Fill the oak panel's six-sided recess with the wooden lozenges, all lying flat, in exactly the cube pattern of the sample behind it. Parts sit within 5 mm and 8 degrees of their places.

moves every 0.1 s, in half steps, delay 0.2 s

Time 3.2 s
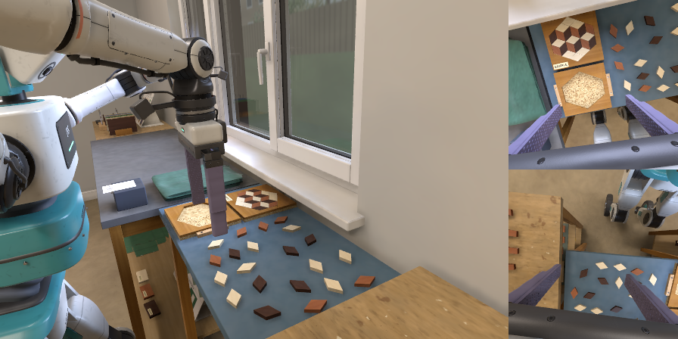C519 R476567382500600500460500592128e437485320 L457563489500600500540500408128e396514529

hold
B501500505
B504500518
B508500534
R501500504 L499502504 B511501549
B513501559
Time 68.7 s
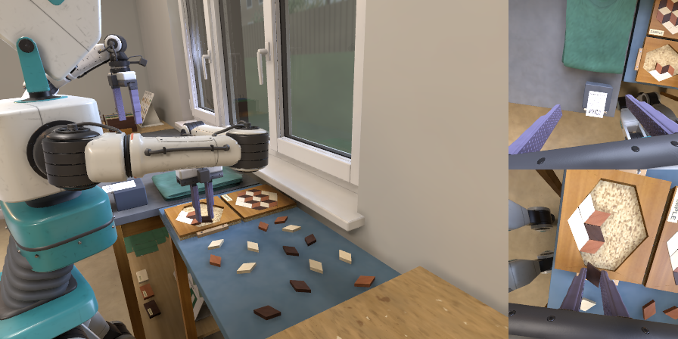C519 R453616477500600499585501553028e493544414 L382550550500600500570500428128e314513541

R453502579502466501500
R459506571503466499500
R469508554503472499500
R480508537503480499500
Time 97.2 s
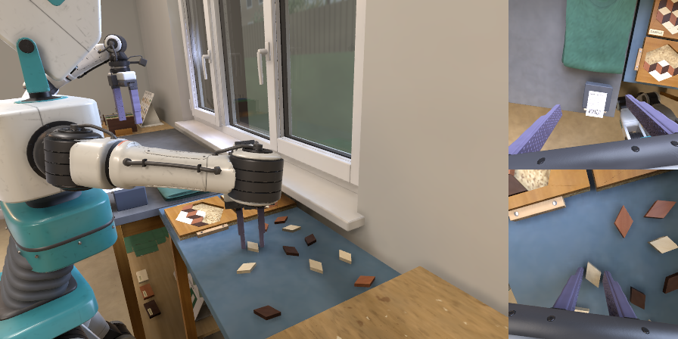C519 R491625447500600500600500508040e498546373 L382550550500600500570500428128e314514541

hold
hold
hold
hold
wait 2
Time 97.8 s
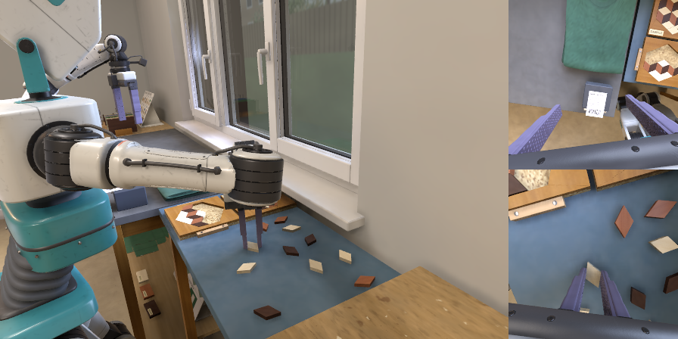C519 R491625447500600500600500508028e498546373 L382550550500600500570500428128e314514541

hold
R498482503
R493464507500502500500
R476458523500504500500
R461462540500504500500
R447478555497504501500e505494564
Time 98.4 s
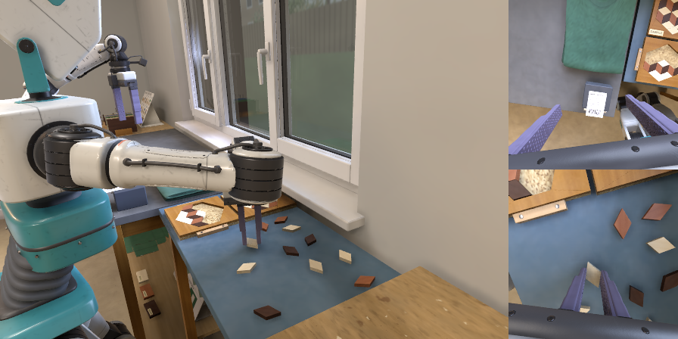C519 R490621448500600500600500507028e498545374 L382550550500600500570500428128e314514541

R438492565500506500500e501496578
R434500569500506500500
R434500569500506500500
R435500568
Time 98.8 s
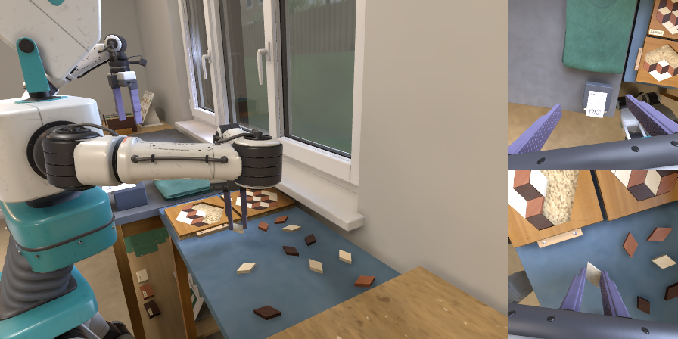C519 R479615460500600500600500503028e499543387 L382550550500600500570500428128e314513541

R436502566502504501500
R438504563502506501500
R445506555502506501500
R460508541503504499500
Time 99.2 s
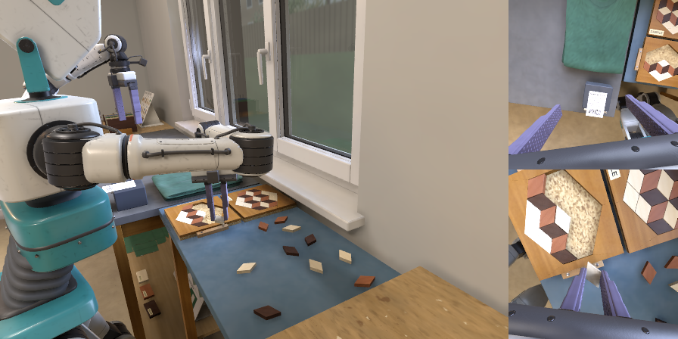C519 R465616475500600499600500499028e496545407 L382550550500600500570500428128e314513541

R473508528
R486506515500502500500
R493504507
hold
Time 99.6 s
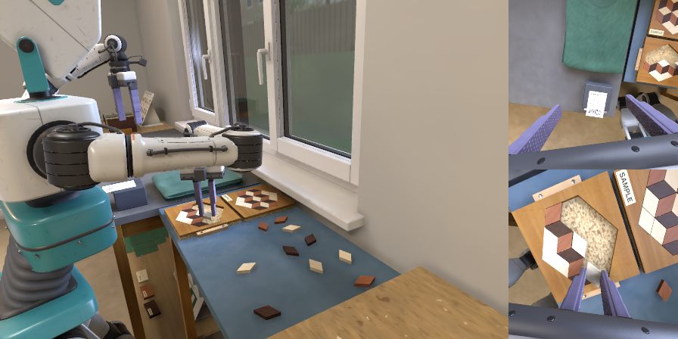C519 R455617484500600500600500496028e491546418 L382550550500600500570500428128e314513541

hold
hold
R500508500
R500514500
R500514500
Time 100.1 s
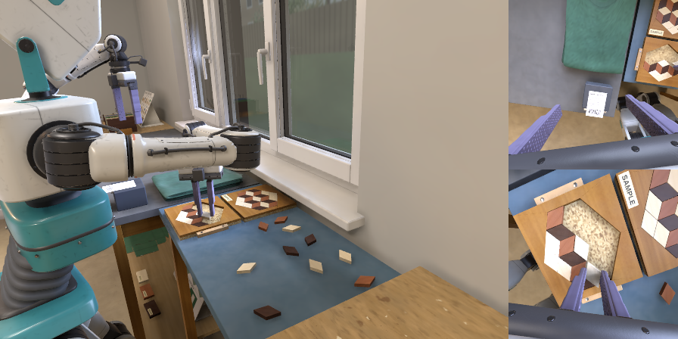C519 R454618485500600500600500495028e490547419 L382550550500600500570500428128e314514541

R500510500
R495506497
R490502494
R495502497
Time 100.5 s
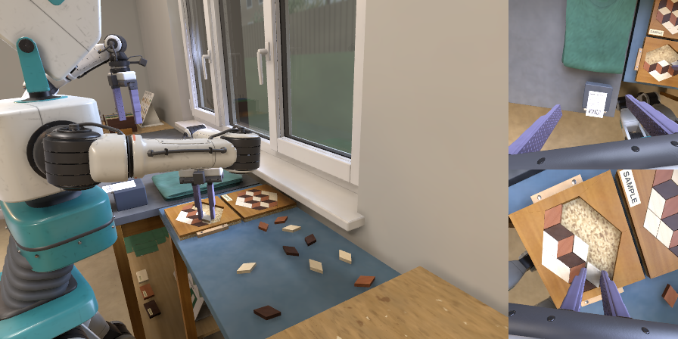C519 R454621485500600500600500496028e490548419 L382550550500600500570500428128e314514541

R502504501500502500512
R502504501
hold
hold
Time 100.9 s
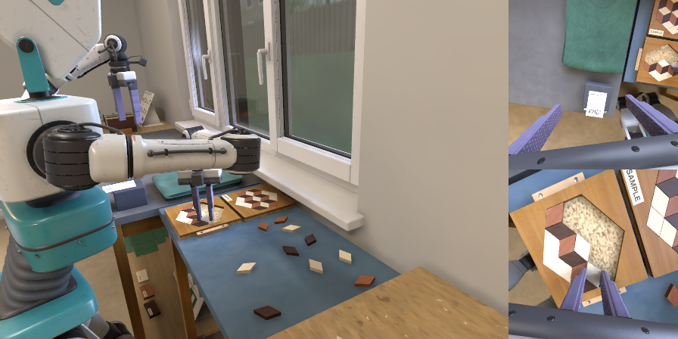C519 R453621485500600500600500495028e490549419 L382550550500600500570500428128e314514541

hold
hold
hold
hold
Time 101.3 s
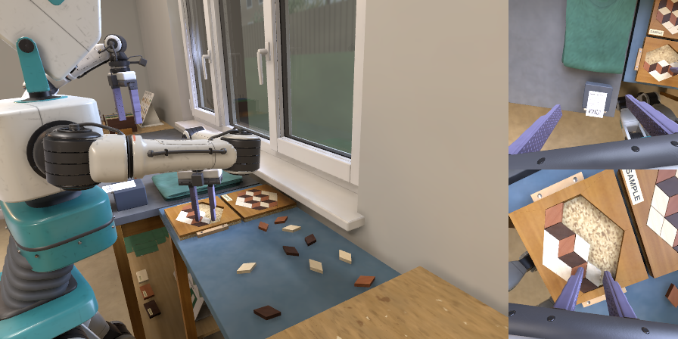C519 R453621485500600500600500495040e490549419 L382550550500600500570500428128e314514541

R502482497
R506466490500504500500
R517472468500510500500
R529484445500514500500
R541492426500516500500
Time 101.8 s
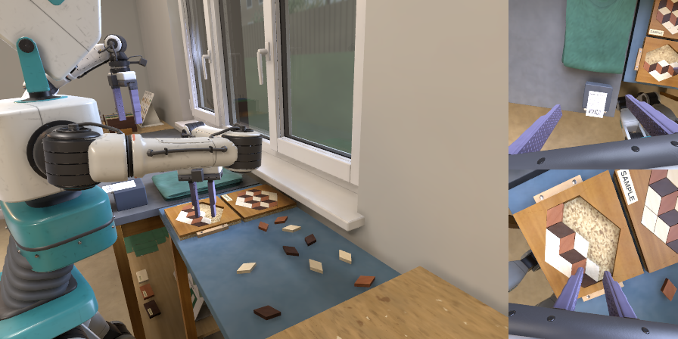C519 R454617483500600500600500493040e491547418 L382550550500600500570500428128e314514541

R548498415499516502500
R550502408499516502500
R551500407500516500500e515488396
R551500407498516499500
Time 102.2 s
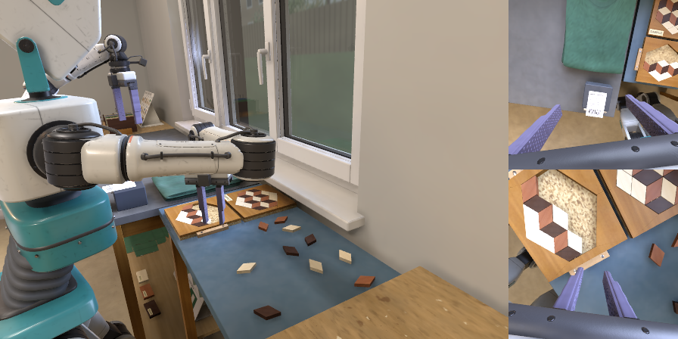C519 R464616466500600501598500480040e497546401 L382550550500600500570500428128e314514541

R552500408497516501500
R552504408497516501500
R550508408498516499500
R546514413498516499500
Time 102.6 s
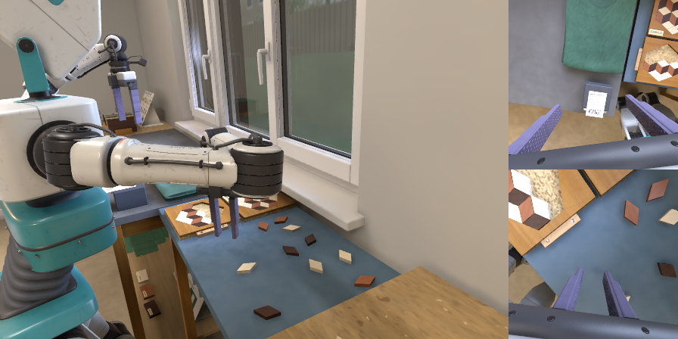C519 R476616445500600501595500468040e499544376 L382550550500600500570500428128e314514541

R543518423499516502500
R534516441499512502500
R521514462498508499500
R511508483
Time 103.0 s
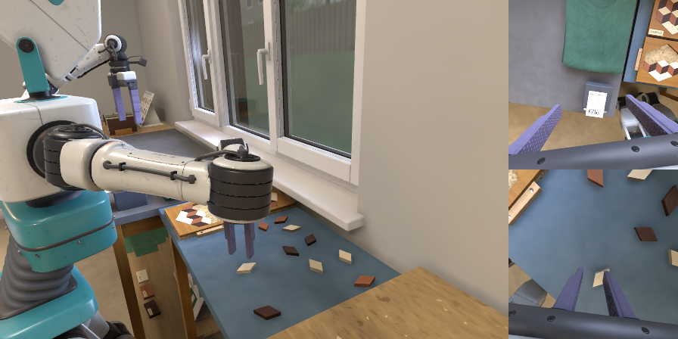C519 R485619427499600500590501457040e493542354 L382550550500600500570500428128e314514541

R503502495
hold
hold
R500512500
R500522500
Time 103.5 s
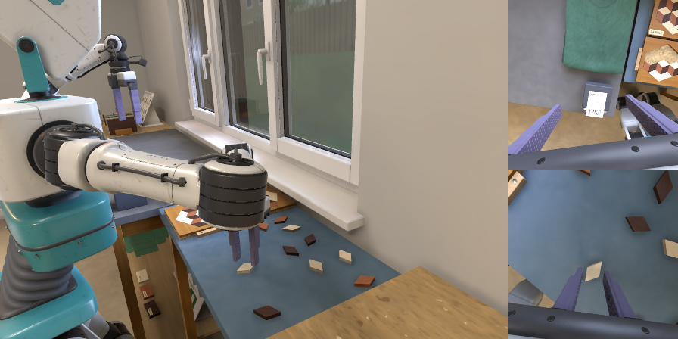C519 R488620423500600500589500455040e491542349 L382550550500600500570500428128e314513541

R500522500
R500516500
R500508500
hold
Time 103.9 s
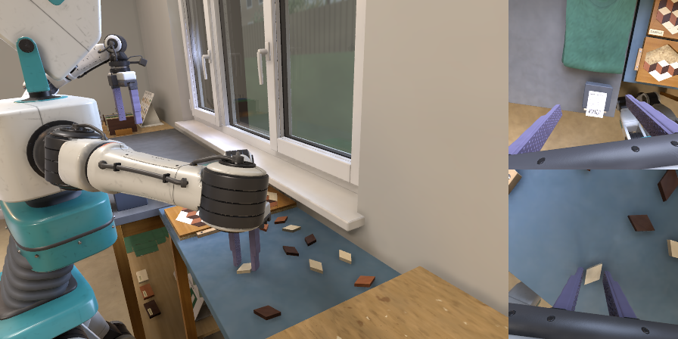C519 R488624423500600500589500455040e491543349 L382550550500600500570500428128e314513541

hold
R500500500500500500460
hold
hold
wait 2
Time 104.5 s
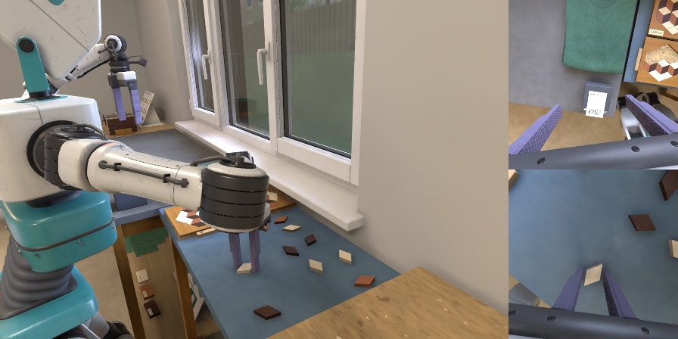C519 R488625423500600500589500455031e491543350 L382550550500600500570500428128e314513541

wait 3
R498482503500496500500
R494464510500490500500
R486458527500480500500
R476462546500470500500e521492546
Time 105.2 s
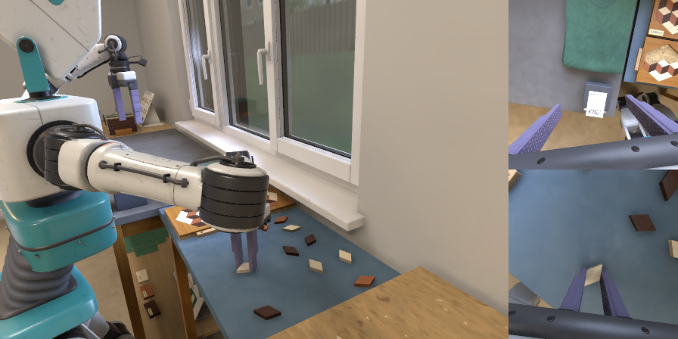C519 R487623424500600500590500456028e491543350 L382550550500600500570500428128e314513541

R467478562500466500500e526496568
R462494573500466500500e526504587
R459500578499466502500
R458500580502466501500
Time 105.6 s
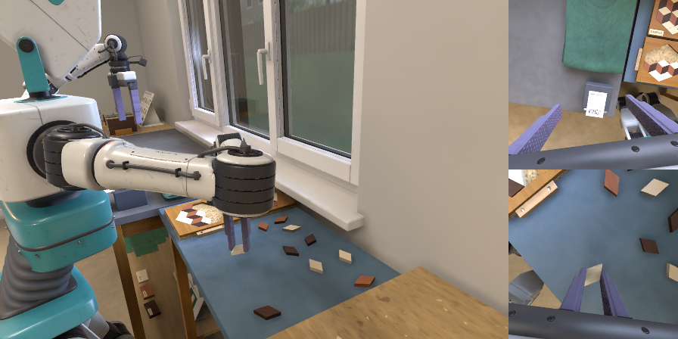C519 R482616433500600500597500475028e495542359 L382550550500600500570500428128e314513541

R458500580502466501500
R459500578500466500500
R459500578502466501500
R459500578503466499500
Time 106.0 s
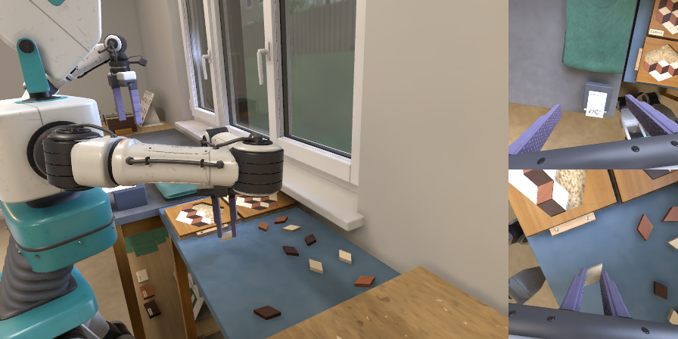C519 R473616450500600499600500502028e499544380 L382550550500600500570500428128e314514541

R459500578503466499500
R458500580502466501500e481498584
R458500580502466501500e474492587
R459500578501466498500e469496584
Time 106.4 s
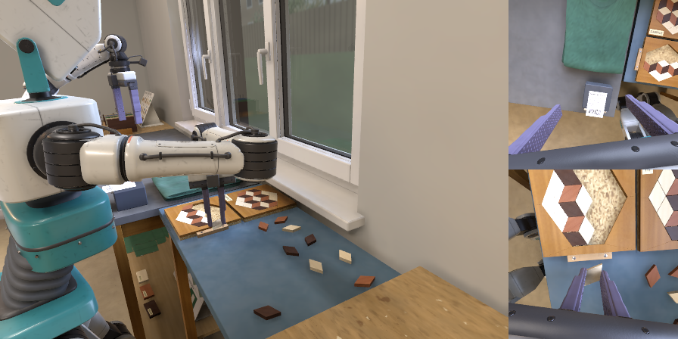C519 R464616468500600500596500528028e497545401 L382550550500600500570500428128e314514541

R459498578503466499500
R459498578502466501500
R459500578502466501500
R459500578503466499500
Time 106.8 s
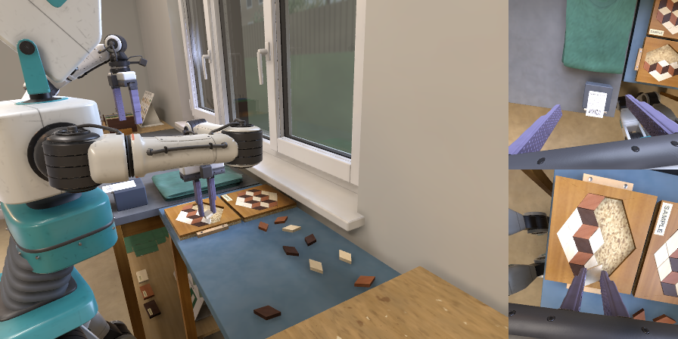C519 R454616486500600499585500552028e490544420 L382550550500600500570500428128e315514541

R462504573503466499500
R468506563503466499500
R476508546503472499500
R484508533503480499500
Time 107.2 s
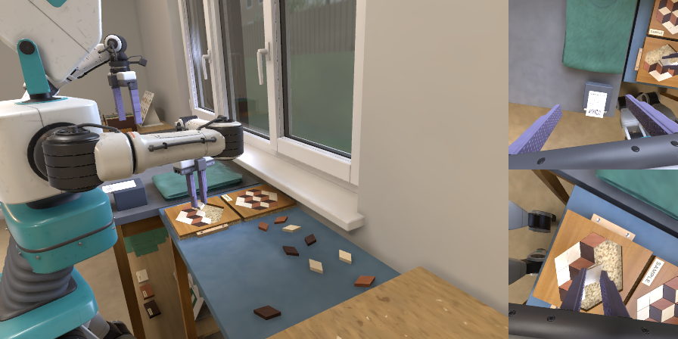C519 R445616503500600499568501573028e479544436 L382550550500600500570500428128e315514541

R491508518500486500500
R495504509500492500500
hold
hold
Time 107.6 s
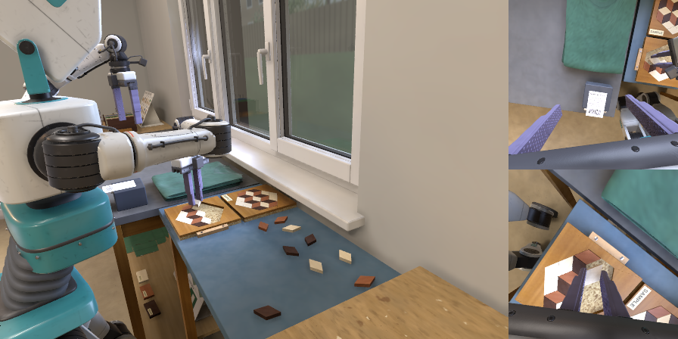C519 R441618510500600500555500584028e472545442 L382550550500600500570500428128e315514541

hold
R502508501
R503516499
R503516499
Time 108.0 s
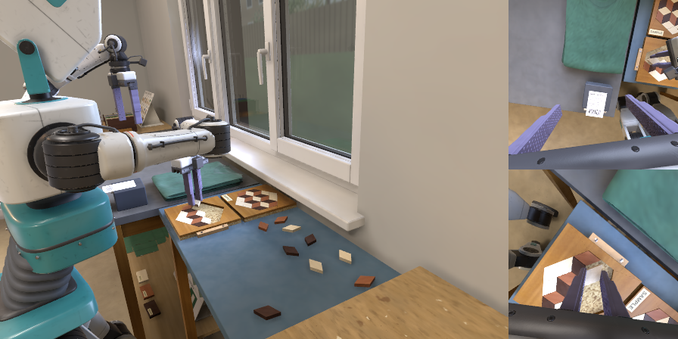C519 R441618511500600500554500584028e472545442 L382550550500600500570500428128e314514541

R500510500
R492506497
R489502495
R493502496
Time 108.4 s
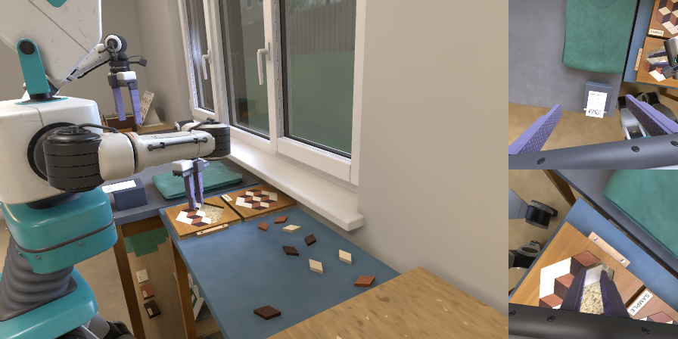C519 R441621511500600500554500584028e472547442 L382550550500600500570500428128e314514541

R500504500500500500512
R502504501
hold
hold
